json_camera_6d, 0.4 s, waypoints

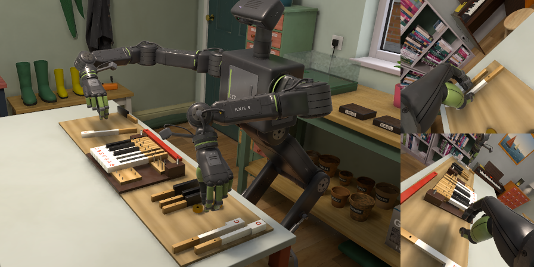R -363 -68 1534, 8 97 23, 46 17 -87, 19, tips 15 30 124, 24 64 126, 7 63 125, -10 40 66, -22 39 60. L 19 178 1049, -5 92 40, -40 -38 83, 12, tips 15 -33 124, 23 -61 126, 6 -60 125, -10 -40 66, -22 -39 60. Base. Camera 675, 4 -92 -40
{"right": {"position": [-0.363, -0.068, 1.534], "rotation": [0.887, -0.170, 0.430, 0.456, 0.168, -0.874], "gripper": 0.019, "thumb": [0.015, 0.030, 0.124], "index": [0.024, 0.064, 0.126], "middle": [0.007, 0.063, 0.125], "ring": [-0.010, 0.040, 0.066], "little": [-0.022, 0.039, 0.060]}, "left": {"position": [0.019, 0.178, 1.049], "rotation": [-0.914, 0.116, -0.388, -0.402, -0.382, 0.832], "gripper": 0.012, "thumb": [0.015, -0.033, 0.124], "index": [0.023, -0.061, 0.126], "middle": [0.006, -0.060, 0.125], "ring": [-0.010, -0.040, 0.066], "little": [-0.022, -0.039, 0.060]}, "base": [0.000, 0.000, 0.000]}

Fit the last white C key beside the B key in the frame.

{"right": {"position": [-0.363, -0.068, 1.533], "rotation": [0.887, -0.171, 0.430, 0.456, 0.168, -0.874], "gripper": 0.019, "thumb": [0.015, 0.030, 0.124], "index": [0.024, 0.064, 0.126], "middle": [0.007, 0.063, 0.125], "ring": [-0.010, 0.040, 0.066], "little": [-0.021, 0.039, 0.060]}, "left": {"position": [0.029, 0.220, 1.048], "rotation": [-0.839, 0.186, -0.512, -0.543, -0.353, 0.762], "gripper": 0.013, "thumb": [0.015, -0.033, 0.124], "index": [0.023, -0.061, 0.126], "middle": [0.006, -0.060, 0.125], "ring": [-0.010, -0.040, 0.066], "little": [-0.021, -0.039, 0.060]}, "base": [0.000, 0.000, 0.000]}
